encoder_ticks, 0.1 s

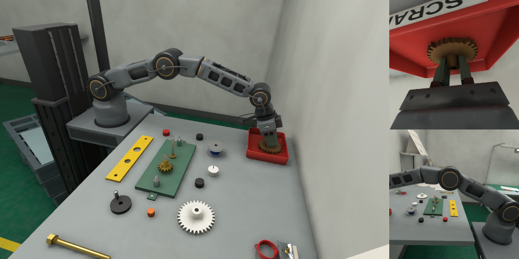R joints 2 60 47 0 48 0, 759 -29 35, 42 -2 -91, 5 100 0, 23. Torso joints 479. Base. Camera 621 -750 482, -19 83 -53, 97 25 5
2075,2728,2585,2047,2597,2052,23,479,0,0,2048

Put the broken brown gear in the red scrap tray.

2075,2728,2593,2047,2590,2052,0,479,0,0,2048
